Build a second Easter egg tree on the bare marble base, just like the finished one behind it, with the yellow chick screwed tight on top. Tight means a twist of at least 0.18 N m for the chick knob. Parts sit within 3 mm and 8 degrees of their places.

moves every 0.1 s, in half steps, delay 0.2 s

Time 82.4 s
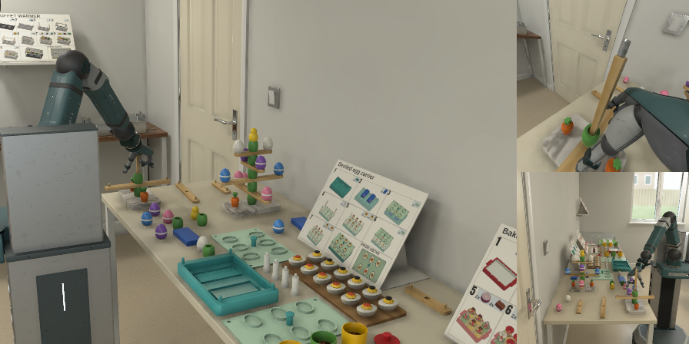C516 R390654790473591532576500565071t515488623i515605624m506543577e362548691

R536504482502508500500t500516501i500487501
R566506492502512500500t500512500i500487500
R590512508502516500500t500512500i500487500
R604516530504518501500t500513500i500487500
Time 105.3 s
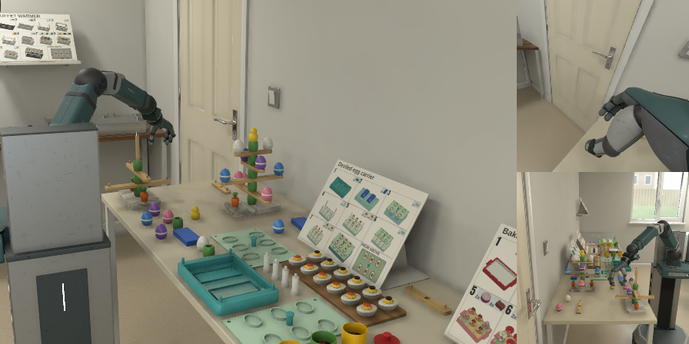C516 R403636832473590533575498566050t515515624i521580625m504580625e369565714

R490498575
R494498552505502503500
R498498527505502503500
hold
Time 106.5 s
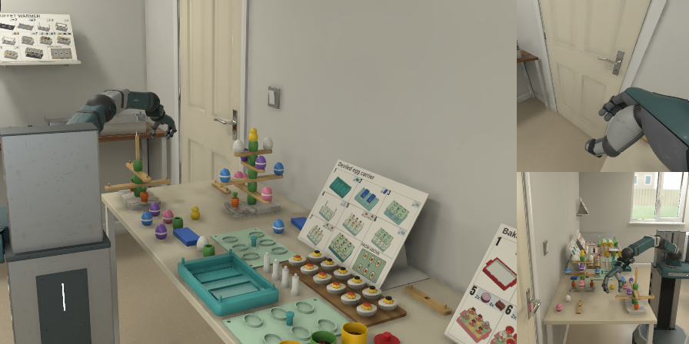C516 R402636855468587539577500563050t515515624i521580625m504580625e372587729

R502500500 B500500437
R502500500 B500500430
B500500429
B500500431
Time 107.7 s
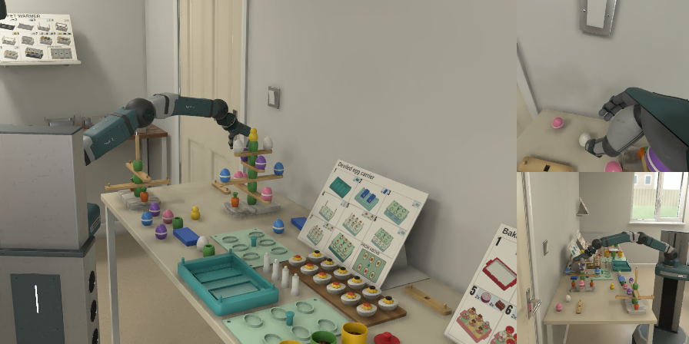C516 R487636816488587548597500525050t515515624i521580625m504580625e407587715

B550500497
B557500495
B559500494
B556500495
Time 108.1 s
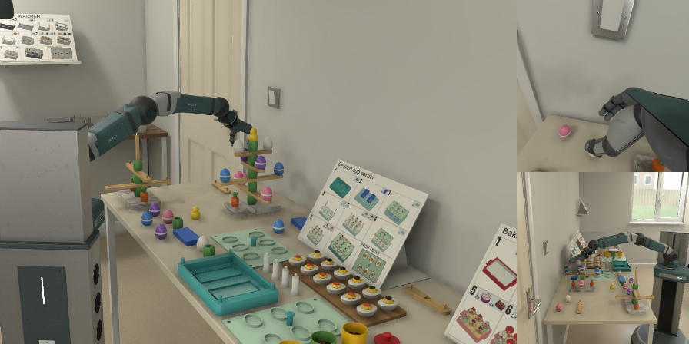C516 R487636830488587549597500524050t515515624i521580625m504580625e407587729

B549500496
B539500496
B525500497
hold
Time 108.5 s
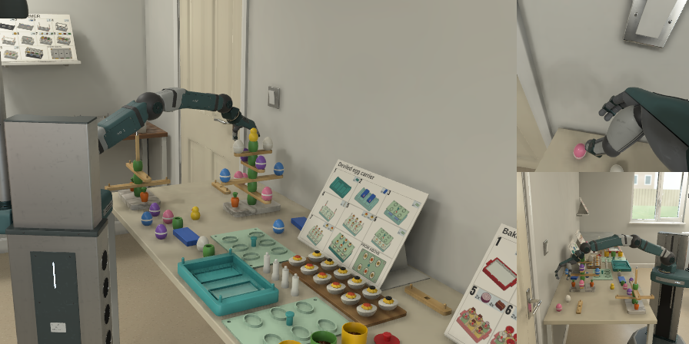C516 R490636852489587548597500523050t515515624i521580625m504580625e408587752

hold
hold
hold
hold
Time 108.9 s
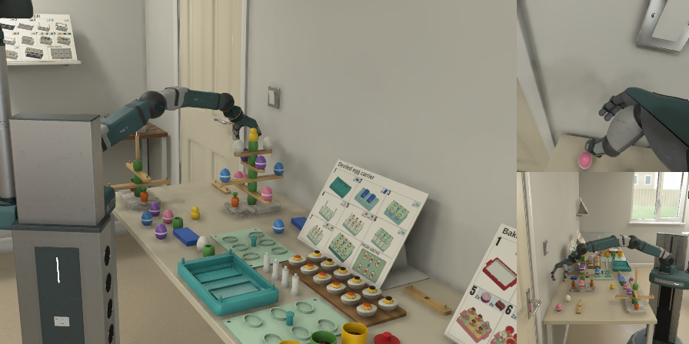C516 R492636857489587549597500522050t515515624i521580625m504580625e409587758

hold
hold
hold
R500520500
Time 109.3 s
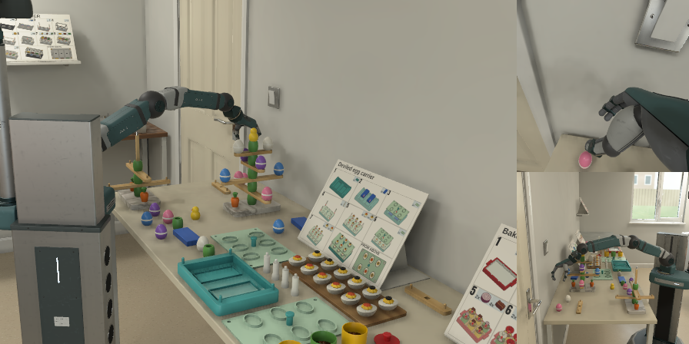C516 R491636857489587549597500522050t515515624i521580625m504580625e409587758

R500546500
R500578502
R500600502
R500612502
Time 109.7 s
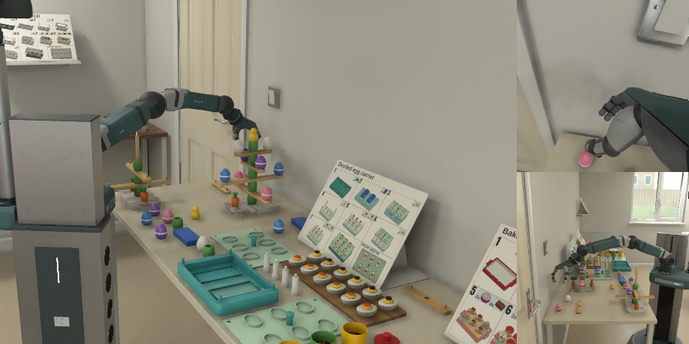C516 R491640857489587549597500522050t515515624i521580625m504580625e409588758

R500610502
R500588500
R500558500
R500528500
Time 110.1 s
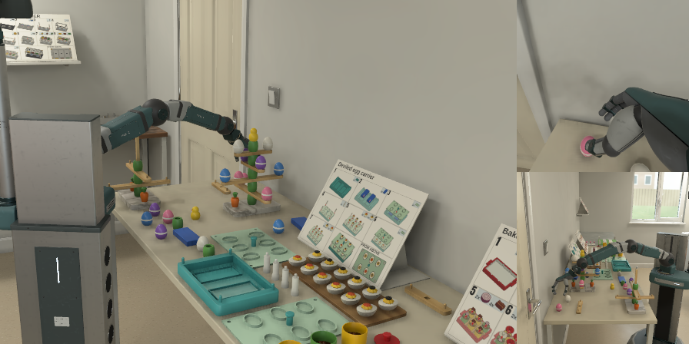C516 R491663858489587549597500523050t515515624i521580625m504580625e411595761

hold
R500500498
hold
R500500500
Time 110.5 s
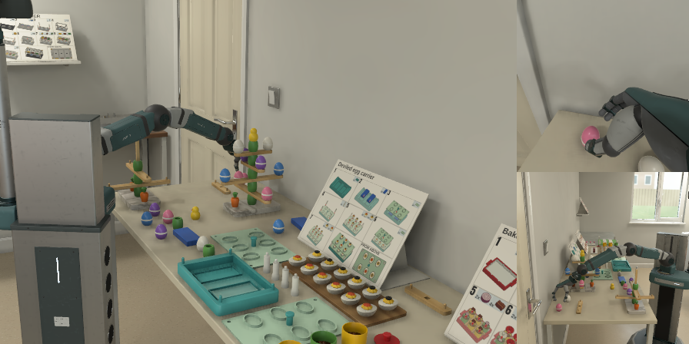C516 R491671858489587549597500523050t515515624i521580625m504580625e412599762

R500504502
R499516504
R499532508500498500500
R498540512
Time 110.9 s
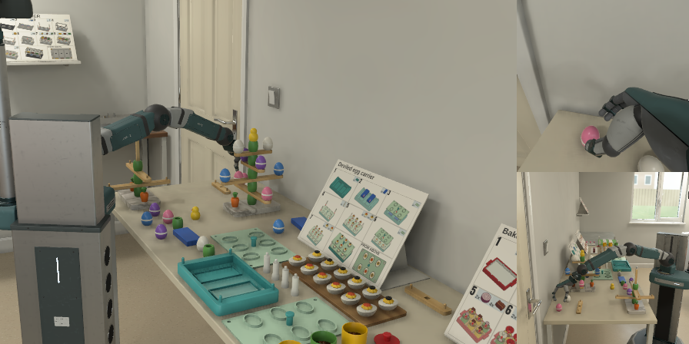C516 R491671858489587549597500523050t515515624i521580625m504580625e412599762

R498542512t500505500i500495500m500495500
R500536510
R499528508t500505500i500495500m500495500
R501516504t500504500i500495500m500495500
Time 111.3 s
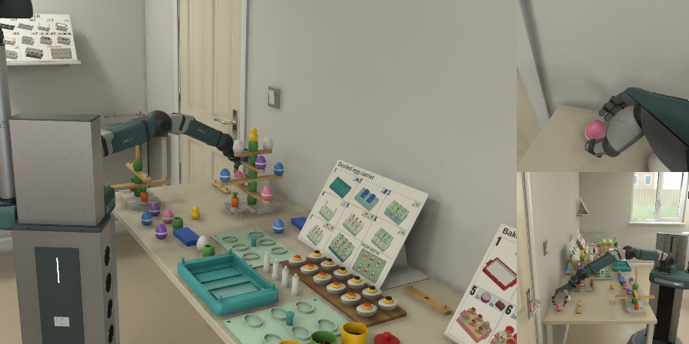C516 R491679860488587548597500523048t515515625i521579625m504579625e413606764

Rt500504500i500495500m500495500
Rt500504500i500495500m500495500
Rt500499500i500495500m501500500
Rt500504499i500498499m500499499
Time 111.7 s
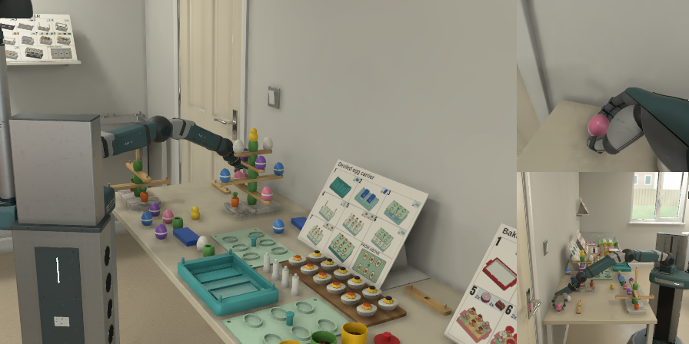C516 R491683861488587549597500524036t515521625i521572625m504572625e413610765

Rt500510498i500496499m500498499
R498496500t501516497i500494499m500496499
R498480500t501514497
R500460498i500491498m500494499
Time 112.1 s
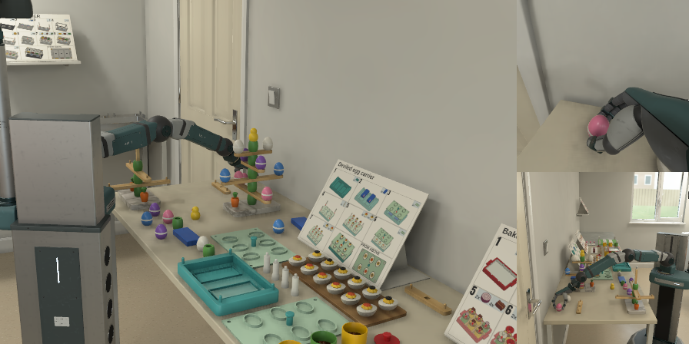C516 R491683861488587549597500524034t515521624i521570625m504571625e413610764

R499434492
R493416483
R486416462500502500500
R479430443
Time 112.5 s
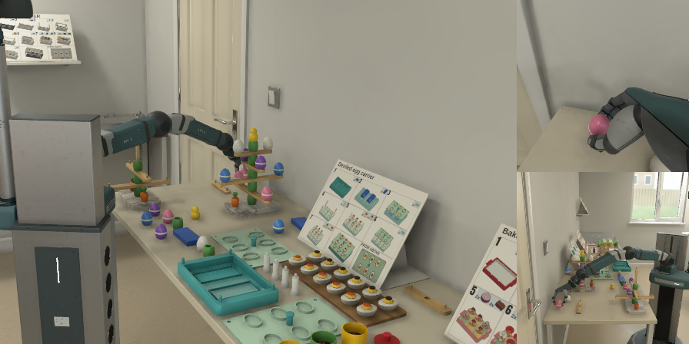C516 R491675861488586549597500523033t515522624i521570625m504571625e412604763

R479450445498502500500
R483470458498502500500
R492488477
hold
